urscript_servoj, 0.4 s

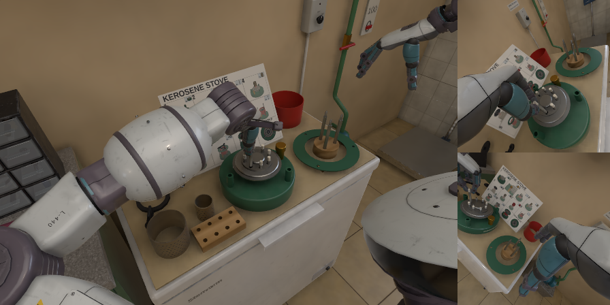R joints 37 104 31 111 110 -76 9, 594 -438 323, -1 0 -100, 94 34 -1, 119, tips 21 -14 152, 30 130 154, 6 130 155. L joints 146 43 -88 120 83 -64 43, 661 -10 203, 7 -5 -100, -76 64 -8, 0, tips 21 -45 153, 25 -69 155, 9 -55 81. Torso joints 273. Camera 143 308 720, 68 -33 -66, -48 -88 -5
servoj([0.6438, 1.8154, 0.5343, 1.9377, 1.9193, -1.3314, 0.1642]) # right
rq_move(0) # right
set_thumb([0.021, -0.014, 0.152]) # right
set_index([0.030, 0.130, 0.154]) # right
set_middle([0.006, 0.130, 0.155]) # right
servoj([2.5525, 0.7545, -1.5370, 2.1006, 1.4425, -1.1164, 0.7587]) # left
rq_move(255) # left
set_thumb([0.021, -0.045, 0.153]) # left
set_index([0.025, -0.069, 0.155]) # left
set_middle([0.009, -0.055, 0.081]) # left
set_torso([0.273])

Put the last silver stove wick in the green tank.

servoj([0.6445, 1.8167, 0.5353, 1.9366, 1.9207, -1.3321, 0.1638]) # right
servoj([2.5221, 0.7606, -1.5578, 2.1239, 1.3917, -1.0948, 0.7807]) # left
rq_move(254) # left
set_thumb([0.022, -0.049, 0.152]) # left
set_index([0.025, -0.064, 0.153]) # left
set_torso([0.272])
